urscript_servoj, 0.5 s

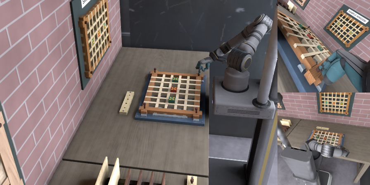R joints 130 55 51 121 19 43 -121, 251 -246 43, 29 20 -93, 89 31 34, 0, tips 18 37 67, 14 42 105, 5 37 63. Torso joints 588. Base. Camera 284 1618 1072, 16 -83 -54, -98 -18 -2
servoj([2.2604, 0.9624, 0.8852, 2.1069, 0.3339, 0.7568, -2.1055])
rq_move(255)
set_thumb([0.018, 0.037, 0.067])
set_index([0.014, 0.042, 0.105])
set_middle([0.005, 0.037, 0.063])
set_torso([0.588])
set_base([0.000, 0.000, 0.0000])

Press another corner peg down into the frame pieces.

servoj([2.3033, 0.8056, 1.0179, 2.1491, 0.4080, 0.8052, -2.0140])
set_thumb([0.019, 0.037, 0.067])
set_index([0.014, 0.040, 0.105])
set_base([0.000, 0.000, -0.0001])
